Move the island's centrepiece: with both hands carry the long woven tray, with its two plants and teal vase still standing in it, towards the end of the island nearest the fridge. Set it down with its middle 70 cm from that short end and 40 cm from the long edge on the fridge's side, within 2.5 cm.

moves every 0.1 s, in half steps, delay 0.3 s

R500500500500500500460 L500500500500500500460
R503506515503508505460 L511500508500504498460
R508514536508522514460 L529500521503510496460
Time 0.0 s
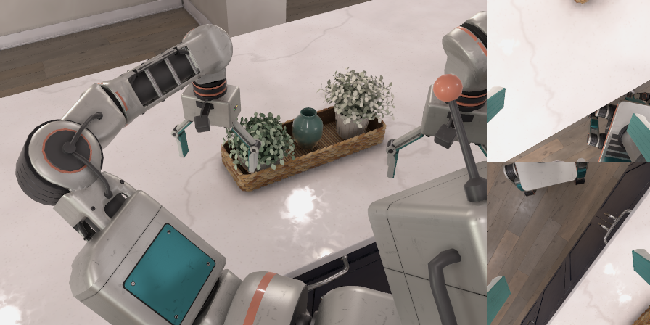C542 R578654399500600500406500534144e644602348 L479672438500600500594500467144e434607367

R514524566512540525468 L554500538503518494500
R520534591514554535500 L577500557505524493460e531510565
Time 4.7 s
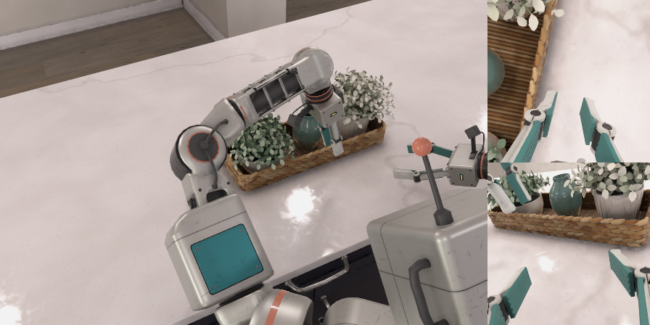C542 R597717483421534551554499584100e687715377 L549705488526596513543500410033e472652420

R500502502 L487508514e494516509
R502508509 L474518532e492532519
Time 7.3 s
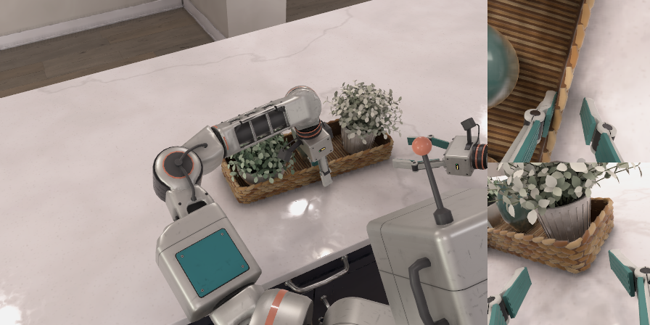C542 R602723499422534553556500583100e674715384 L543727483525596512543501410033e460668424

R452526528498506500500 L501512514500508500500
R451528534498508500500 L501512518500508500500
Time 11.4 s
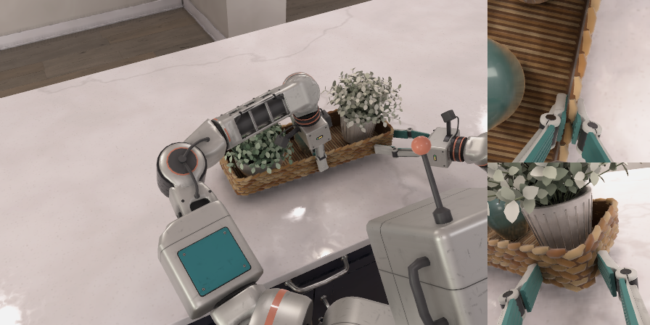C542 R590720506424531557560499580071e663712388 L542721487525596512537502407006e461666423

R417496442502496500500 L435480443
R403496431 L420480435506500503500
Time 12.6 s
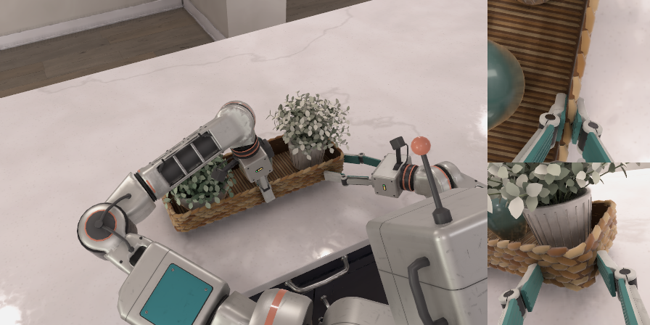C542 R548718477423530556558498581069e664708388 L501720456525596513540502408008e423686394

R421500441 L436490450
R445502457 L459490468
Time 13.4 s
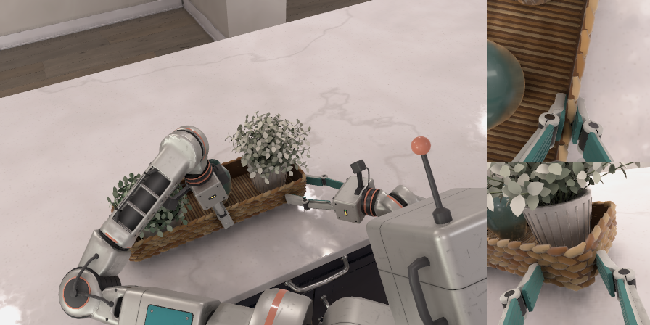C542 R526719461422530554557498582068e653712391 L479720439524596514542502409009e415708381

R455502465e471508503 L470492474e485488450
R452504463 L468492474e488490445
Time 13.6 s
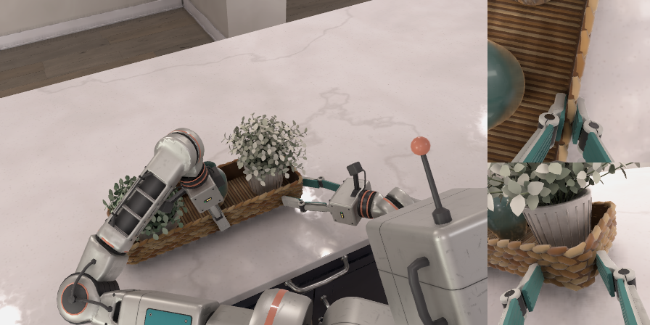C542 R523719460422530554556498583068e651712391 L477721438524596514542502409009e414708378

R450504462 L466492474e488490445
R443508457 L459496466e487498437
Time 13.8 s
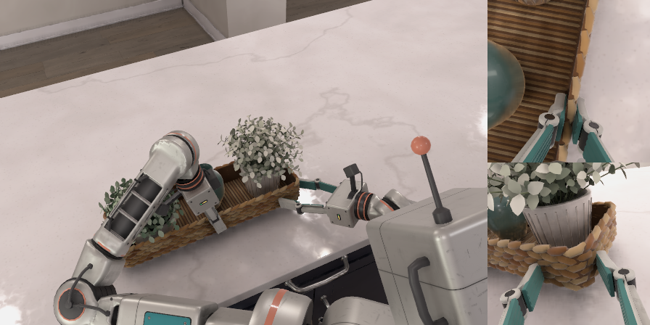C542 R521719458421530554556498583067e649712391 L474721436525596513542502409009e413708374

R438512452 L454502461507500505500e487504426
R441522455500494498500 L458514464508500503500
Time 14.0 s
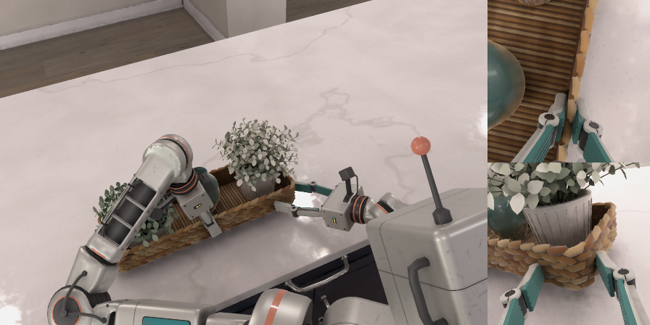C542 R518720456421530554556498583067e647714391 L471722434525596513542501409009e412707370

R452530463498494498500 L469522472506500503500
R468532474496496497500 L481528482502500502500
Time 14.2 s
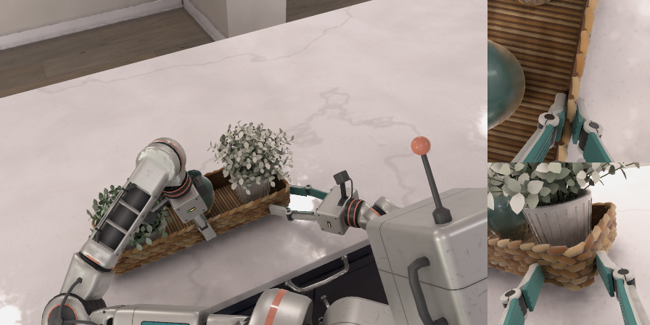C542 R514721453421530554556498583067e644716391 L467722431525596513542502409009e411707364

R483530483494496497500 L494528491500502502500
R494524491 L501526496500502500500
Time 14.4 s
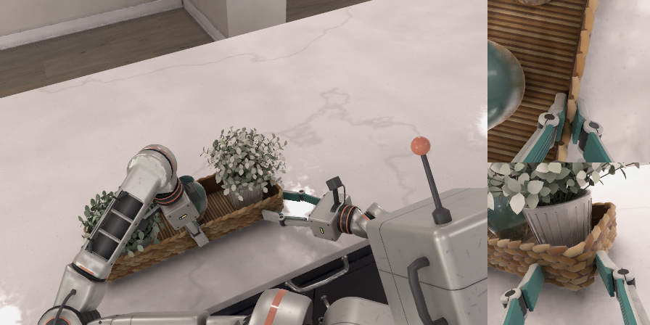C542 R510723450421531553555498583067e641717391 L463724428525596513543502410009e410709358

R497514493496498499460 L504520499502502498500
R497508495 L504514499
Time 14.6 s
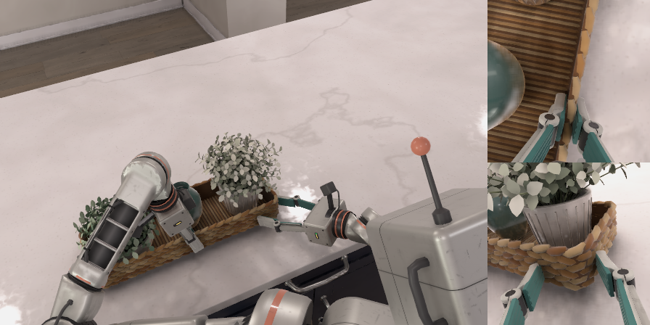C542 R508726449421532552555498584066e640718391 L461727426524596512543501410007e410710356

hold
hold
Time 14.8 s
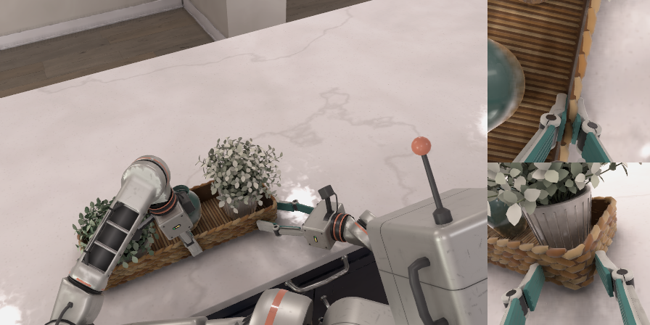C542 R509729448421534551554499584065e640718391 L461729426524596512543500410006e410711356

hold
hold
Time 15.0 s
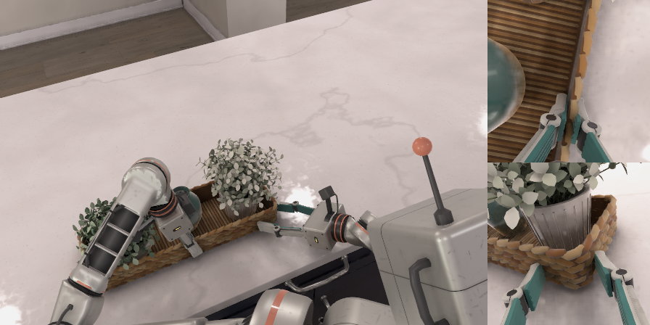C542 R509729448421534551554499584064e641719391 L461730426524596512543501410006e410711355

hold
hold
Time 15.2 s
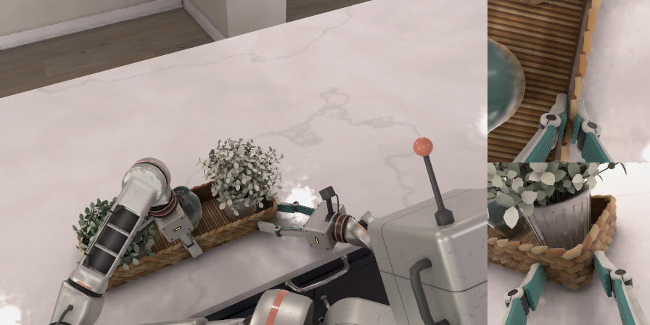C542 R509729448421533551554500584062e641719391 L461730426524596512543501410006e410711355

R492504497496500497538 L504510499500502498515
hold
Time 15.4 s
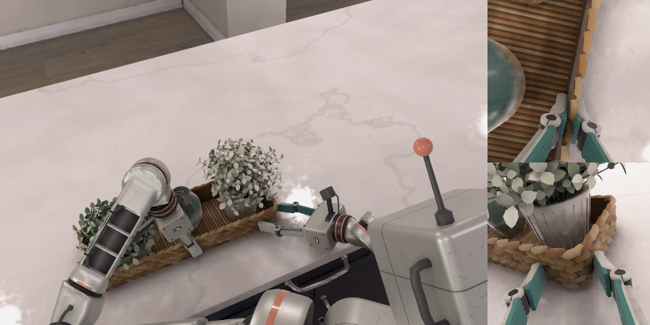C542 R509729448421533551554500584062e641719391 L461730426524596512543501410006e410711355

hold
hold
R500496500500500500500 L504506499498500498500
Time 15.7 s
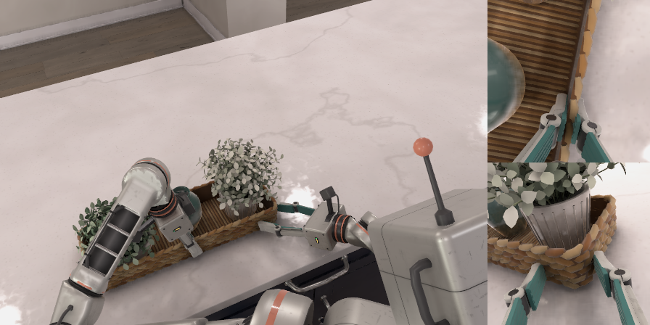C542 R509729448421534551554500584066e640719391 L461730426524596512543501410013e410711355

R500496500 L504506499
hold
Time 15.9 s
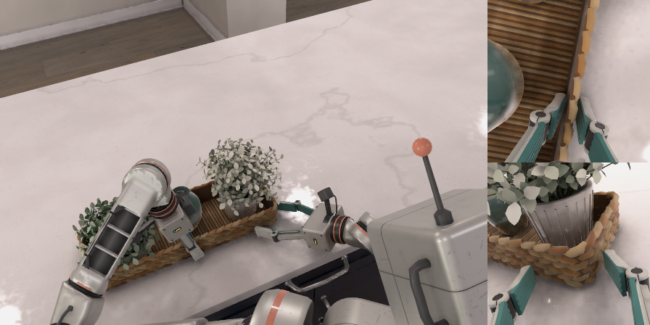C542 R508730448421535550554500584100e640719391 L461730426524596513542501409020e410711355

hold
R504498499 L511504504
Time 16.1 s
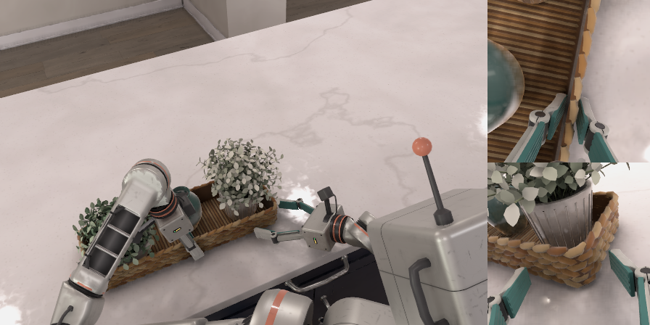C542 R508729448421535550554500584100e640718391 L461730426524596513543501409020e410711355

R511496494 L524502513
R521488484 L539498521
R534480472 L548494529
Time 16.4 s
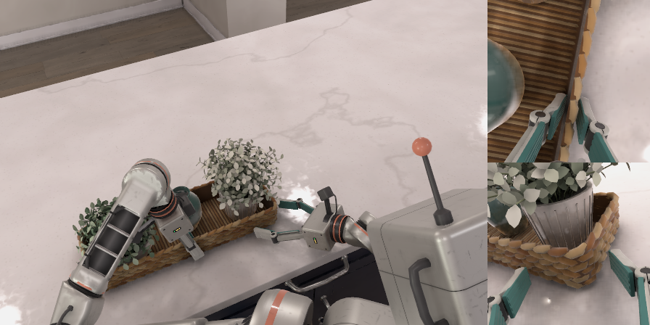C542 R508729448421534550554500584100e640718391 L461730426524596512543501410020e410711356

R544470457 L547494533
R549460442e558478496 L539494533
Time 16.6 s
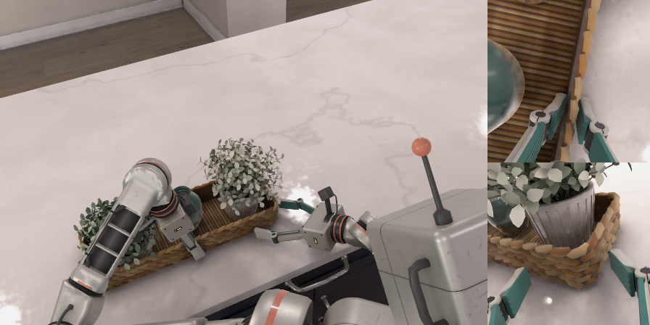C542 R509729447421534551554500584100e642718391 L463730427525596512543500410020e410710358

R549454432e558472496 L519496530
R544450427e552468495 L497498526
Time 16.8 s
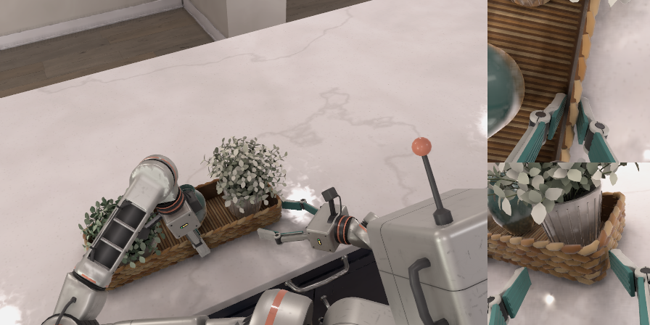C542 R512727445421534551554500584100e645718391 L467729429525596512543500410020e411709362

R537456432e542470495 L475500524
R529462442 L458500527
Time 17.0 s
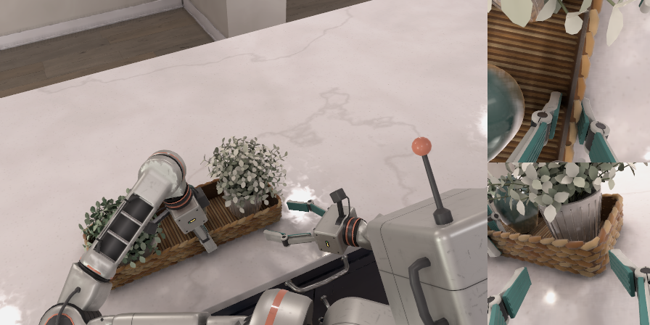C542 R516724440421534551554500584100e650716391 L470729432525596512542500409021e411707366

R517476460 L442500530
R508486477 L428500538
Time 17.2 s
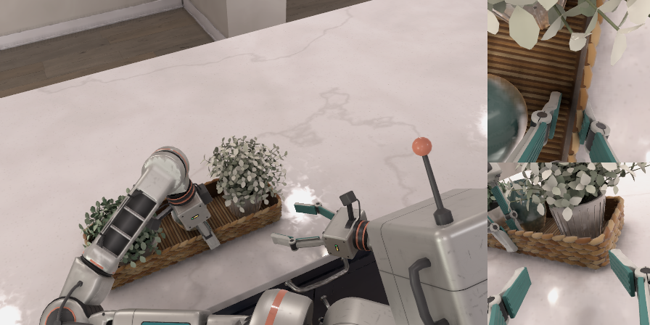C542 R519719434421534551554500584100e654713390 L470729434525596512542500409022e411707366

L419500542
L410500549
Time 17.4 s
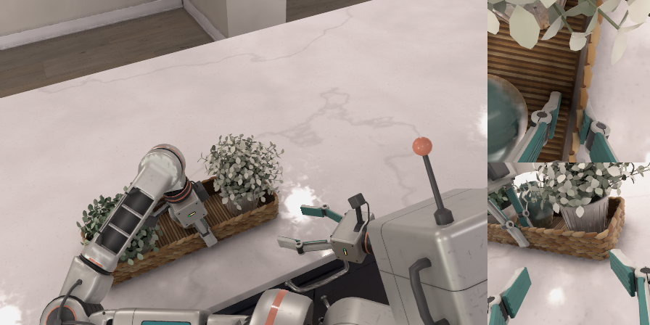C542 R522716429421534551554500584100e656712390 L467729436525596511542500409022e411707366

L406500550
L403500551502498502500
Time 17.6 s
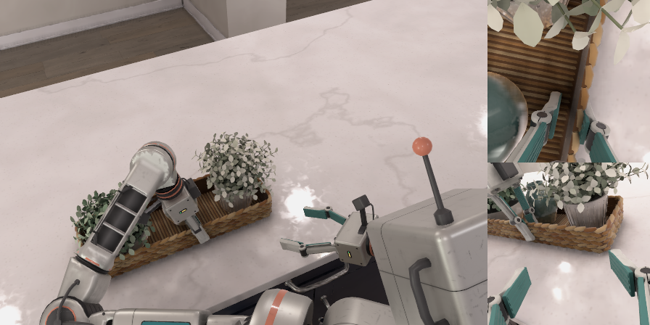C542 R522715427421534551554500584100e657711390 L461729439526596512542500409022e411707366

L403500551
L405500552
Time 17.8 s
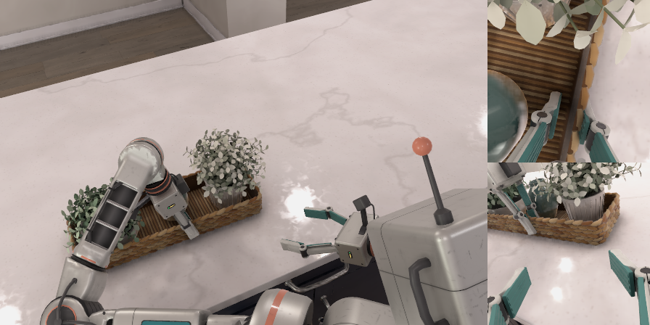C542 R523715427421534551554500584100e657711390 L454729443526596511542499409022e411707367

L410500549
L417500542
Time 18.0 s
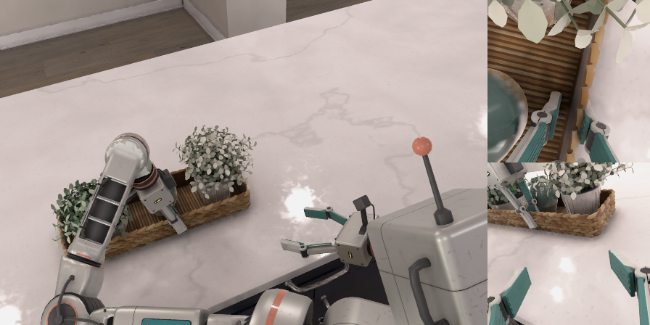C542 R522715427421534551554500584100e657711390 L446729448526596512543500410022e412707369

L430500536
L442500530
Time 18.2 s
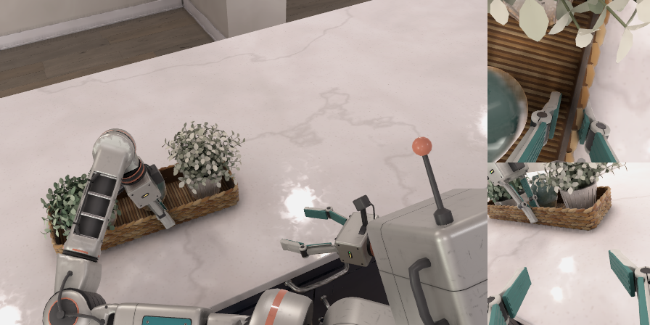C542 R523715427421534551554500584100e657711390 L438729452526596512543500410022e412706371

L455500524
L466500518
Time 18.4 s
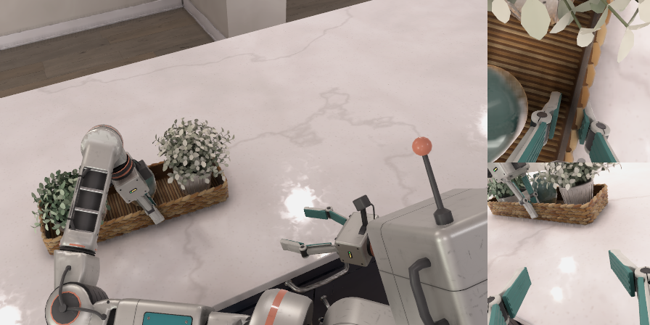C542 R522715427421534551554500584100e657711390 L431729455526596512543500410022e413705374

L475500512
hold
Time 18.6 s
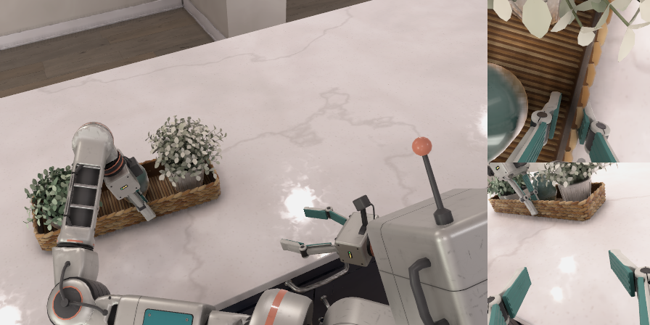C542 R522715427421534551554500584100e657711390 L427729458525596512543500410022e413704376

L492494499502500500500
L496480491506500501500
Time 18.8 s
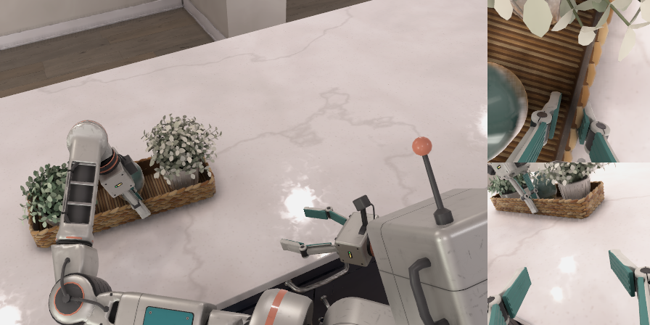C542 R522715427421534551554500584100e657711390 L424729459525596512543500410022e414704377

L495462485510500500500
L491444484514500501500
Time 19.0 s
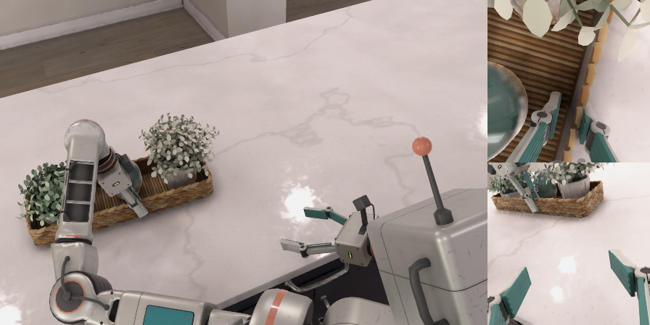C542 R522715427421534551554500584100e657711390 L423728460525596512543500410022e414704377

L489434480518500501500
L493430470520500502500
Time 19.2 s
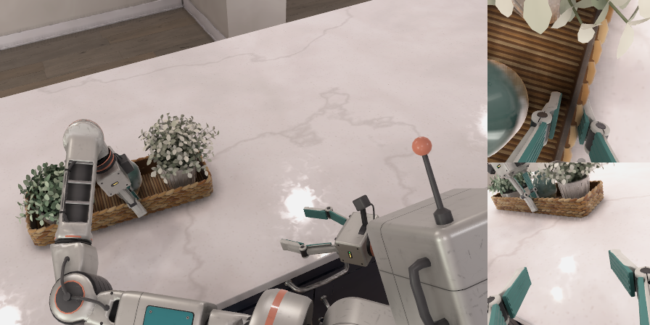C542 R522715427421534550554500584100e657711390 L422727459525596514543502410021e413704376

L502438458522500502500
R500500500 L514452446520502502500e488512441
